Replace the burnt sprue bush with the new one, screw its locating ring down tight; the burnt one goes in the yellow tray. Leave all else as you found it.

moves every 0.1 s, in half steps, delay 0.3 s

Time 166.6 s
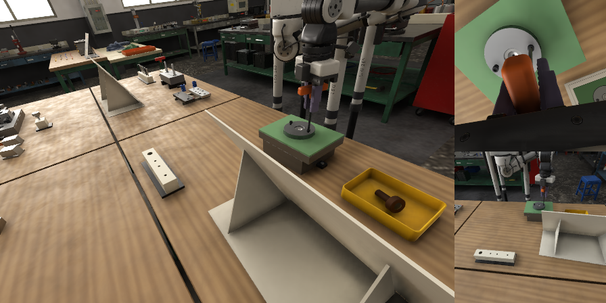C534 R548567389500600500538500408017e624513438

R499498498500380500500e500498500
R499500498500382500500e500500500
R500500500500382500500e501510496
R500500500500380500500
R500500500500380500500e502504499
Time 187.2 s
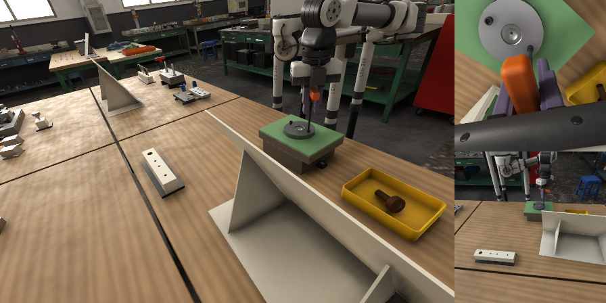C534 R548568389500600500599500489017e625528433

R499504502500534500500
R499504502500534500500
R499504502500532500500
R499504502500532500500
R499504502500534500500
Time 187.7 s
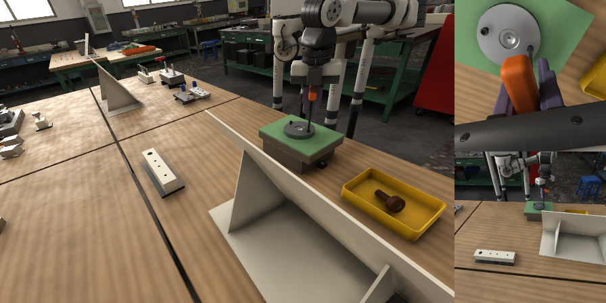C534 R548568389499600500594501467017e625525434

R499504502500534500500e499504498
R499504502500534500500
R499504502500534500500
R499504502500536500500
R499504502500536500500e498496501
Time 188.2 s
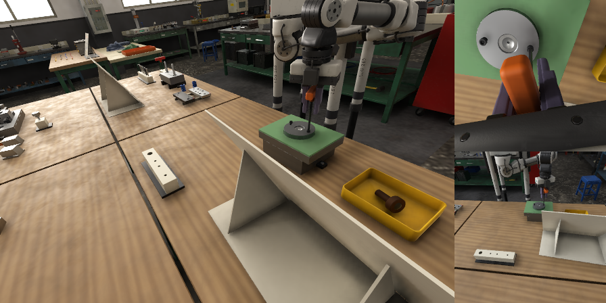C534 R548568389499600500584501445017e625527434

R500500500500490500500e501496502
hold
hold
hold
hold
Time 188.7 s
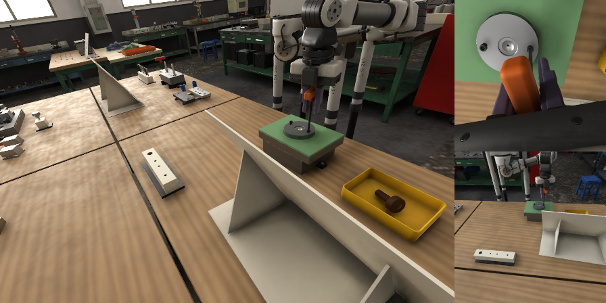C534 R548569389499600500578501437018e625527434

R500498500500494500500
R500496500500484500500
R500486500
R500476500500492500500
R498474501500484500500
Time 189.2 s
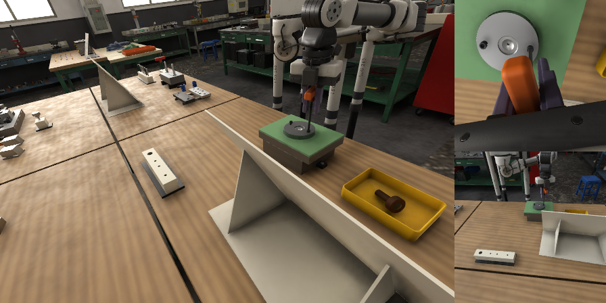C534 R548568389499600500582501442017e625527434

R497474503500470500500
R495476510500446500500e497464509
R490480516500422500500e496452514
R486482521500410500500e495450516
R484484524500404500500e493450519
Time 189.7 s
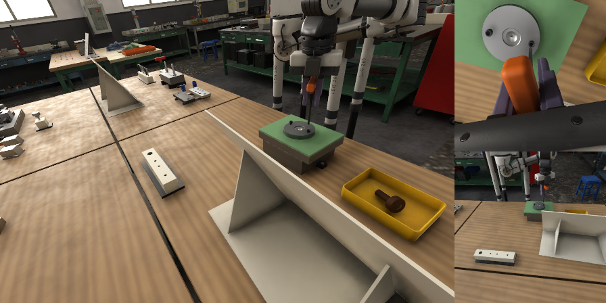C534 R548562389499600500592501460017e624523434

R483486526500402500500e493456517
R481486527501402502500e495478506
R481488527501404502500e497498497
R481492527500404500500e494496495
R483494526500412500500e496504493
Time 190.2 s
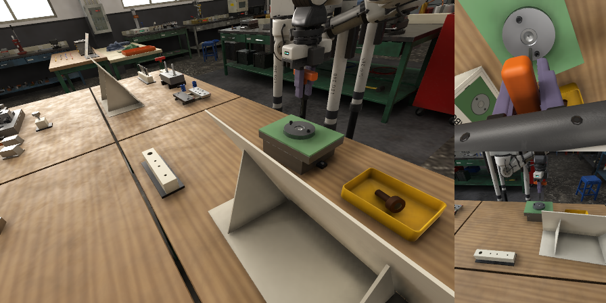C534 R543558395500600500590500544017e622510438

R486496521500422500500e497498497
R492506515500446500500
R494514508500468500500
R497512503
hold
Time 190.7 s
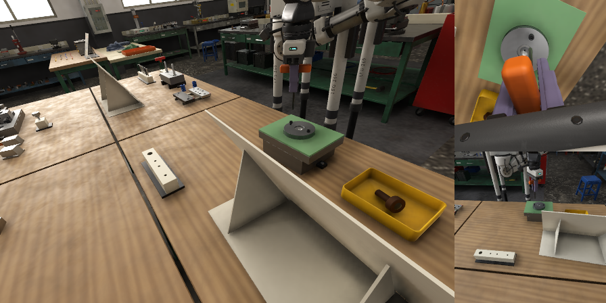C534 R539556401500600500537500593017e621509437

hold
hold
R500516500
R500532500
R500536500
R500530500501498502500
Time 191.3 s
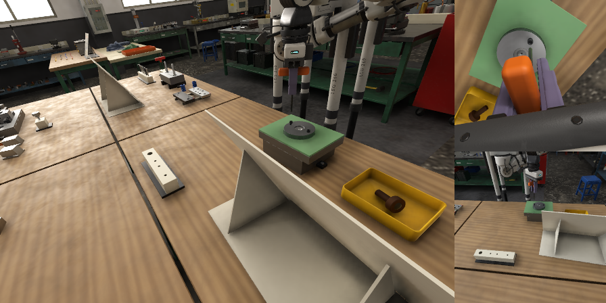C534 R538558402500600500523500597017e621508438

R500522500
R502514499500506500500
R500508500500542500500
R498504501500580500500e502534485
R498504501500600500500
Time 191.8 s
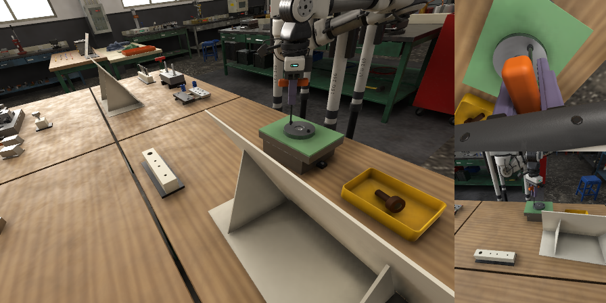C534 R538566402500600500522500597017e622512437

R498504501500604500500
R498500501500604500500e499542484
R498500501502604499500e501528489
R499500498502602499500e499502498
R500502500502602501500e499506498
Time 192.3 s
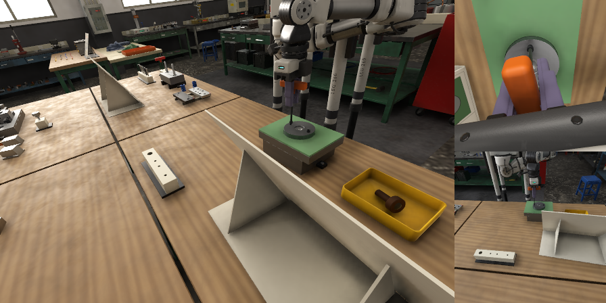C534 R539567402500600500579500561017e623521433

R500502500501606502500e503502503
R498502501500610500500e499506498
R498502501500612500500e500500500
R498502501500612500500e500500500
R498502501500610500500e501510498
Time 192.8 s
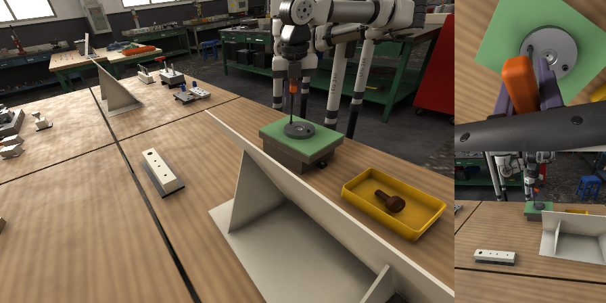C534 R539567402500600500598500479017e623524432

R498502501500610500500e500502500
R498502501502612499500e501508498
R498502501502612501500e502502501
R498502501502612501500e502506499
R498502501501612502500e501494504
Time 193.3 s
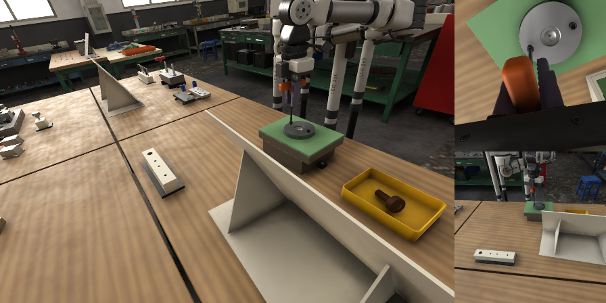C534 R539567402501600500533499405017e623525432

R498502501500612500500e502502501
R498502501500610500500e502502501
R498502501502610501500e502506499
R498502501502612501500e501510498
R498502501501612502500e501500502
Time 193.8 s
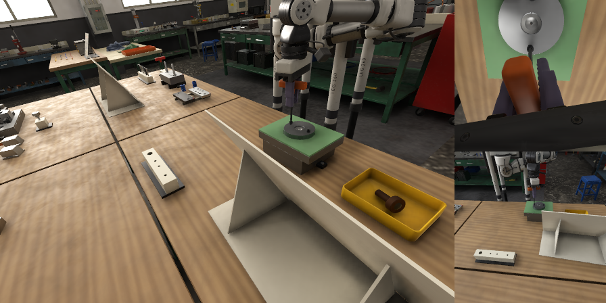C534 R539567402500600500435500424017e623524432

R498502501501610502500e502510499
R498502501501610502500e501500502
R498502501500604500500e500502500
R498502501500566500500
hold
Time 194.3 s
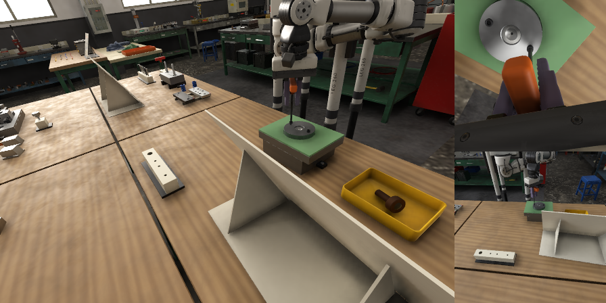C534 R539567402500600500402500517017e623525431

R500502500501504502500
hold
hold
R498496499
R498490499500492500500
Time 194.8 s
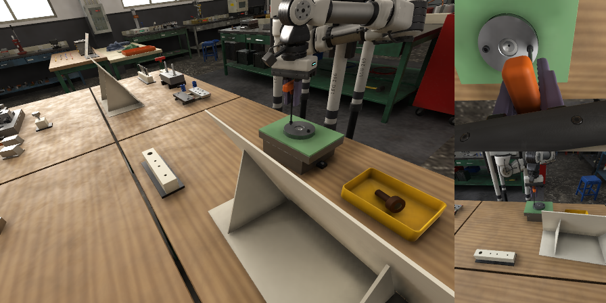C534 R539567402500600500429501570017e623526431

R500490500501452502500e501474510
R500494500499406502500e501456518
R502498499500384500500e500448521
R500498500500380500500e498448521
R502500499500380500500
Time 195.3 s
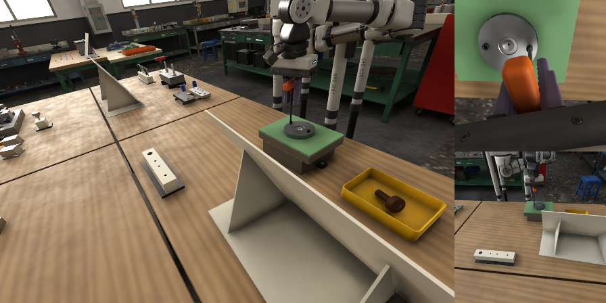C534 R538566402500600500420500560017e623524432

R500500500500380500500e500482508
R500500500498382501500
R500500500498382501500e501496502
R500498500500380500500e499502498
R500500500500380500500e499500498
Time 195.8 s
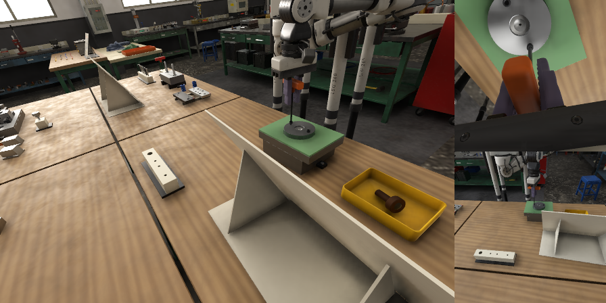C534 R539566402500600500411500455017e622513436

R500500500500380500500e499504498
R500500500500380500500
R500500500500382500500e499502498
R500498500500382500500e501504498
R500500500501380502500e502504499
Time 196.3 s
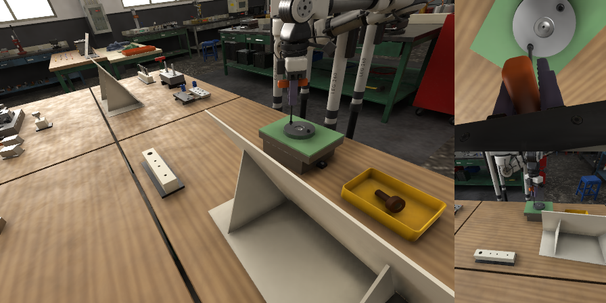C534 R539566402500600500489500401017e622512437

R500500500500380500500e502504499
R500500500500380500500e501498502
R500500500500380500500e499504498
R500500500500380500500e500498500
R500500500498382501500e500502500
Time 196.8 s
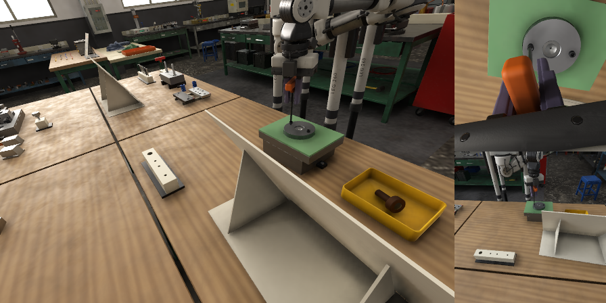C534 R539566402500600500590500456017e622512437

R500500500498380501500e502504499
R500500500500380500500e500500500
R500500500500380500500
R500500500500388500500e499494502
R500502500500430500500
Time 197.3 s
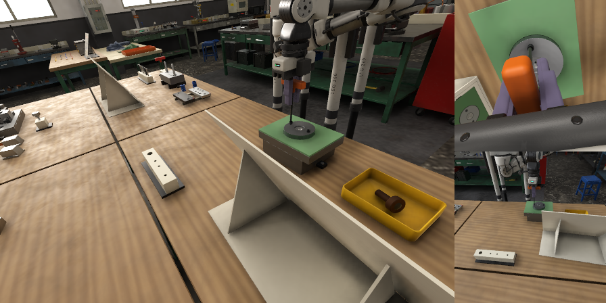C534 R538566402500600500579500561017e622513437

R500508500
R500508500498496501500
R500506500498508501500
R500504500500550500500
R500504500500594500500
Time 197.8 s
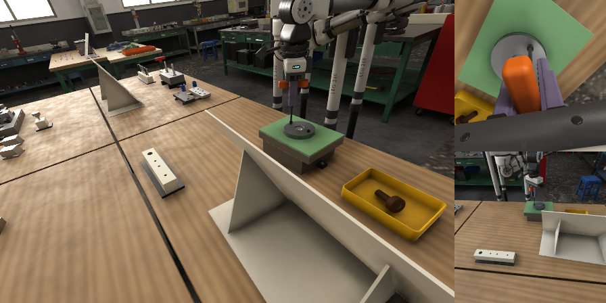C534 R539567402500600500515499599017e622511437

R498504501502616499500e504538484
R498502501502620499500
R498502501500620500500e499542484
R498502501501622502500e500544485
R498502501502622501500e501514496
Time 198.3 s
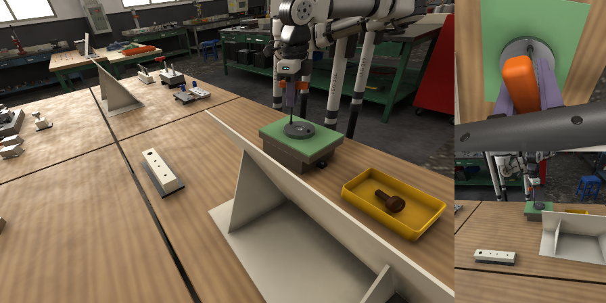C534 R539567402500600500566500575017e623518434

R498502501502622499500e499508496
R498502501500620500500e501496502
R498502501500620500500e499508498
R498502501502620501500e500502500
R498502501502620499500e501508498
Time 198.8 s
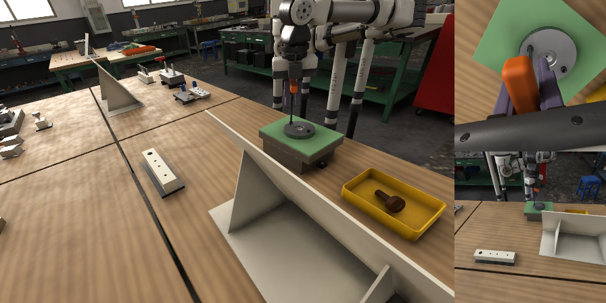C534 R539567402500600500596500474017e623525432

R498502501500620500500e501496502
R498502501500620500500e500502500
R498502501501620502500e501496504
R498502501502620501500e502506499
R498502501501618502500e499508498
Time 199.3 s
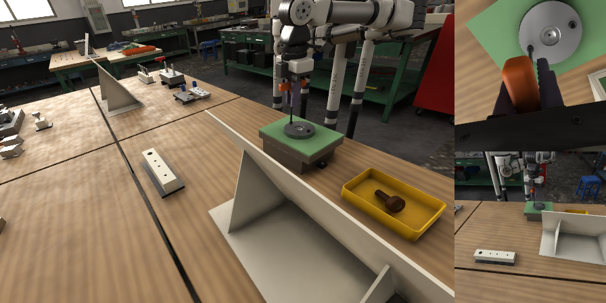C534 R539568402500600500530500405017e623524432

R498502501500618500500e499506498
R498502501500620500500e500502500
R498502501501620502500e501500502
R498502501502620501500e501512498
R498502501502620501500e500502500
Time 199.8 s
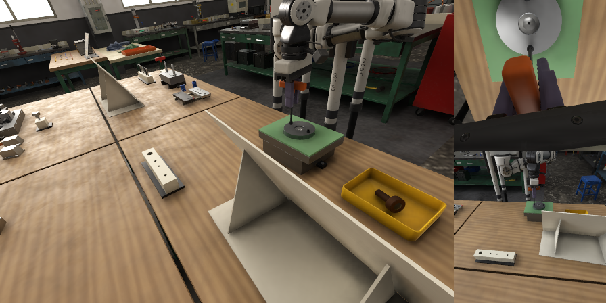C534 R539568402500600500428500431017e623525432

R498502501500620500500e499512496
R498502501501612502500e500530492
R498502501501570502500
R498502501501526502500
hold
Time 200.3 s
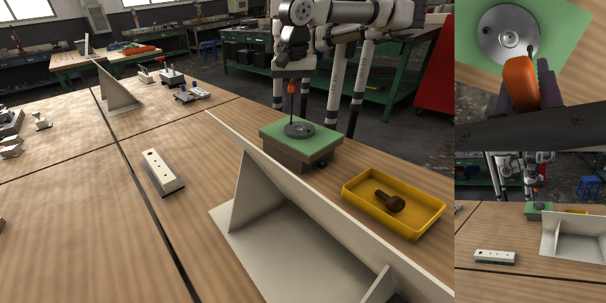C534 R539568402501600500411501545017e623526431

hold
R499496498
R499490498501492502500
R500490500501450502500e500476508
R500494500498406501500e500456515
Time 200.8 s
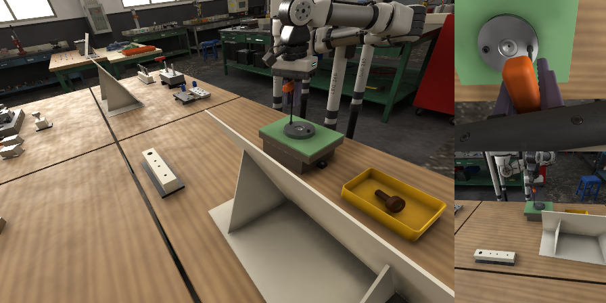C534 R539568402500600499429501571017e622529430

R500498500500384500500
R500500500500382500500e501452518
R502500499500382500500e499444523
R502500499500380500500
R500498500498380501500e499476511
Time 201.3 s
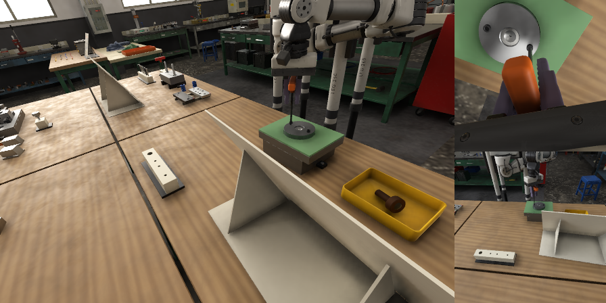C534 R539566402500600500402500521017e623522432

R500500500498380501500
R500500500500380500500e502500501
R500500500500380500500e499504498
R500500500500382500500e499504498
R500500500500382500500e501504498
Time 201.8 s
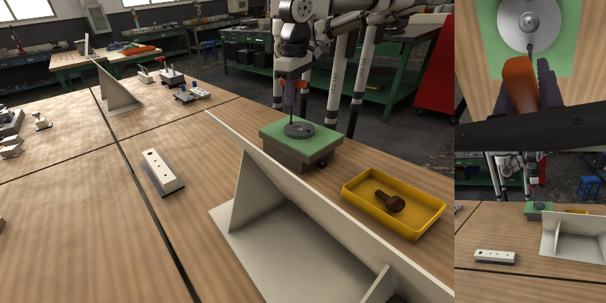C534 R539566402500600500430500429017e622512437

R500498500500380500500e502498501
R500500500500380500500e501496502
R500500500500380500500e499492504
R500500500500380500500e500500500
R500500500498380501500e501498502
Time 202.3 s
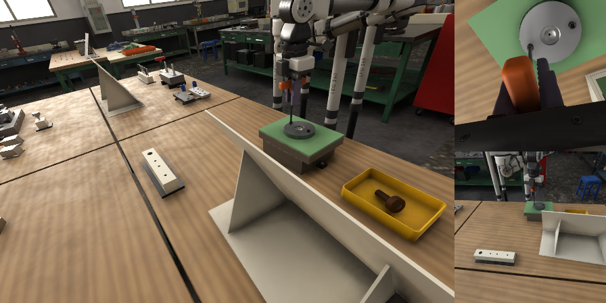C534 R539566402500600500533500406017e622513436

R500500500498382501500e502504499
R500500500500382500500e501504498
R500500500501380502500e500500500
R500500500500380500500e502504499
R500498500500380500500e501498502
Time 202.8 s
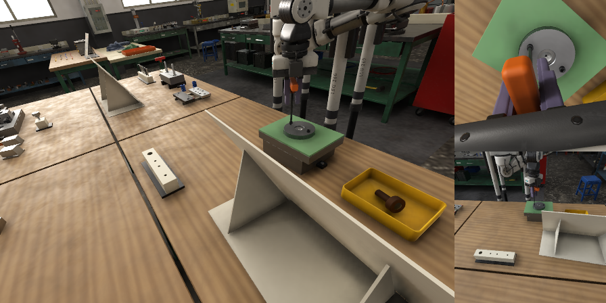C534 R539566402500600500599500488017e622512437

R500498500498380501500e499504498
R500500500498388501500
R500506500500430500500
R500510500500474500500
R500508500
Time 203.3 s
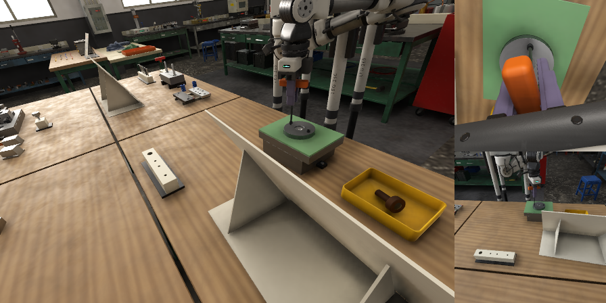C534 R539566402500600500545500589017e622512437

R500506500500508500500
R500504500500550500500
R500504500500594500500
R500504500502616499500e504538486
R498504501502622499500e500530487
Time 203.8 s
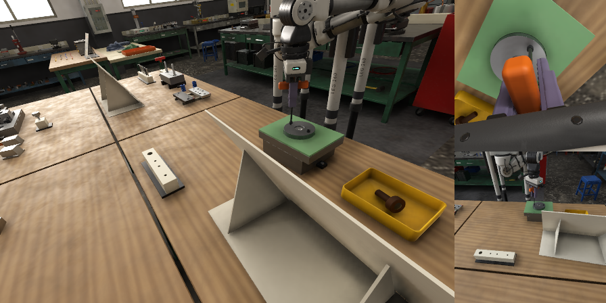C534 R539568402500600500517500599017e622511437

R498504501500622500500
R498504501500622500500e499546482
R498504501502622499500e498528488
R498504501502622499500e501512496
R498504501500622500500e500504500
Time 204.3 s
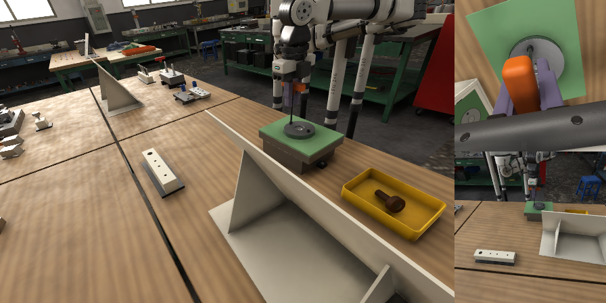C534 R539568402500600500592500540017e623521433

R500504500500620500500e501500502
R498504501502620499500e501508498
R498504501502622499500e502502499
R498504501502622499500e501508498
R500504500500622500500e501500502
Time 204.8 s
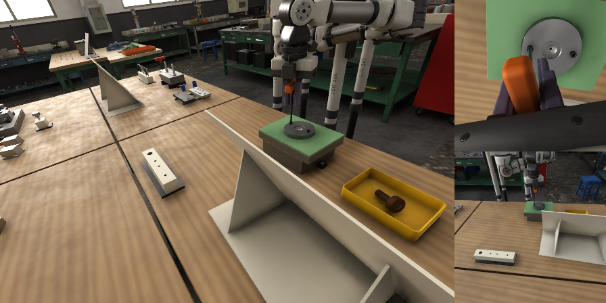C534 R539568402500600499583499444017e623525432

R500504500500622500500e501500502
R500504500500622500500e501494504
R498504501502622499500e499508496
R498504501502622499500e500498500
R498504501500622500500e499506498
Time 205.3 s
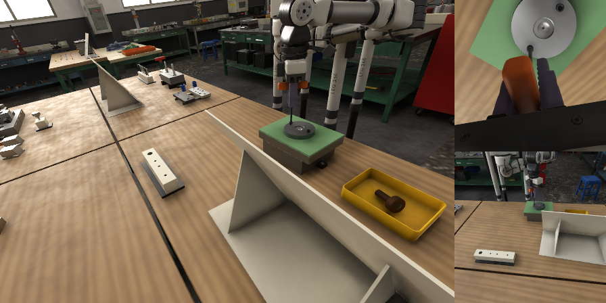C534 R539568402500600500486500401017e623525432

R500504500500620500500e503498503
R500504500500620500500e500504500
R500504500500622500500e500504500
R498504501500622500500e499506498
R498504501500614500500e498516494
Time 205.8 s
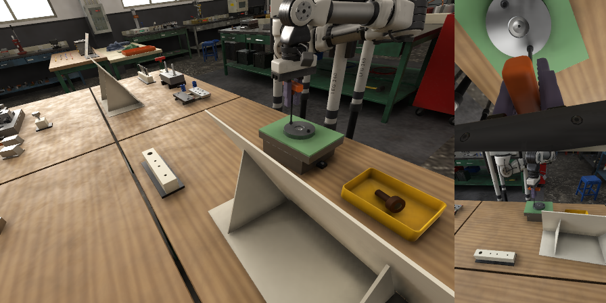C534 R539568402500600500402500479017e623525432

R498504501500572500500
R500504500500528500500
hold
hold
R498496499
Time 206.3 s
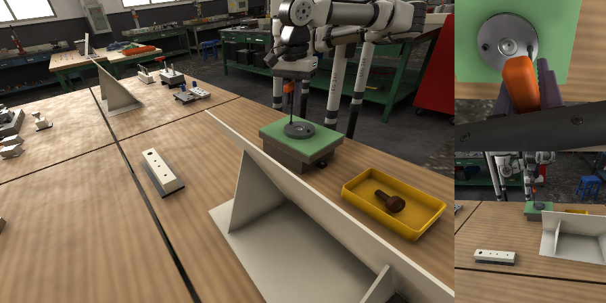C534 R539568402500600499427501568017e623527431

R498490499502494499500
R500490500501452502500e500478508
R500496500499408502500e505464517
R500500500500386500500e504452520
R500500500500382500500
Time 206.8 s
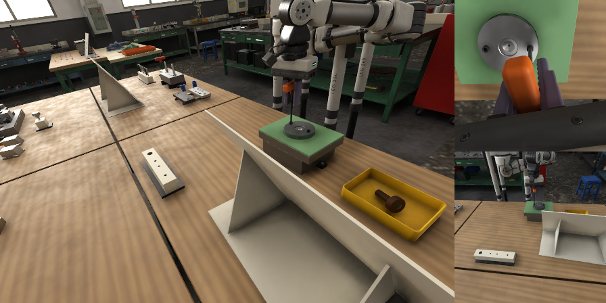C534 R539567402501600500428500570017e622527430

R502500499500380500500e498450521
R502500499498380501500
R500498500498380501500e499480509
R500500500500382500500e501506498
R500500500500382500500e500500500
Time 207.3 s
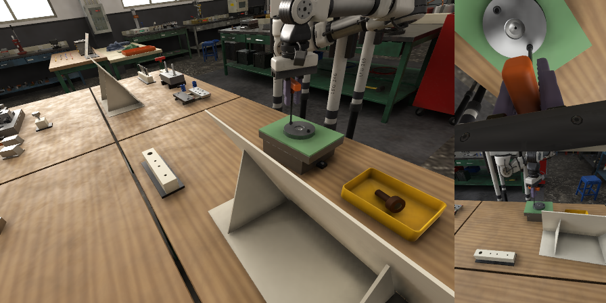C534 R539567402500600500403500477017e623515435

R500500500500380500500e501496502
R500498500500380500500e501492504
R500500500500380500500e499502498
R500500500500380500500e500498500
R500500500500380500500e502502499
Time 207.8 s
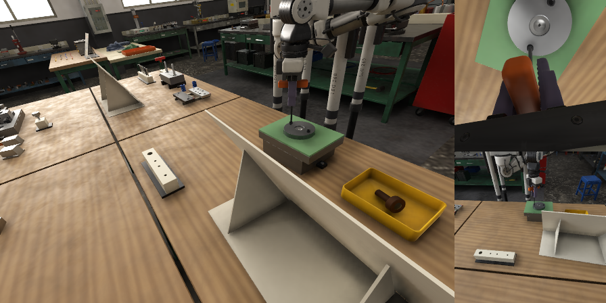C534 R539567402500600500478500402017e622512437

R500500500498380501500e502504499
R498500501498382501500e500502500
R500500500500382500500e499504498
R500500500501380502500e501498502
R500500500500380500500e501504498
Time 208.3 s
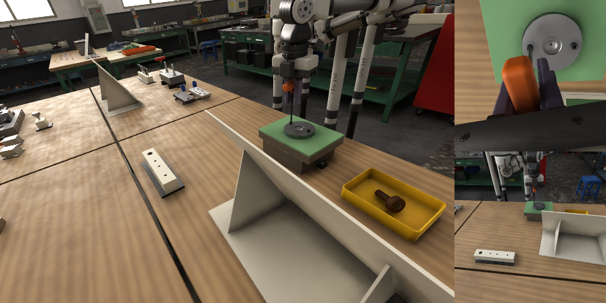C534 R539567402500600500578500438017e622513437

R500500500500380500500e500500500
R500500500498380501500e500502500
R500498500500380500500e501494504
R500498500500380500500e501496502
R500500500500388500500
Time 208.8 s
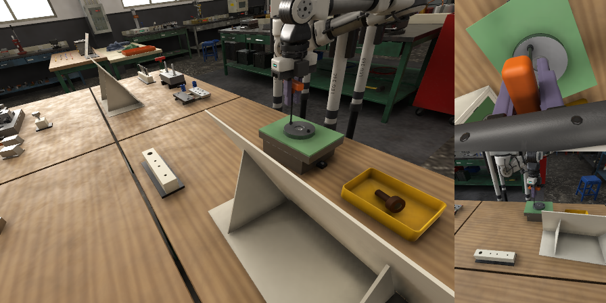C534 R539567402500600500595500532017e622513436

R500506500498430501500
R500508500
R500508500
R500506500500508500500
R500502500500548500500
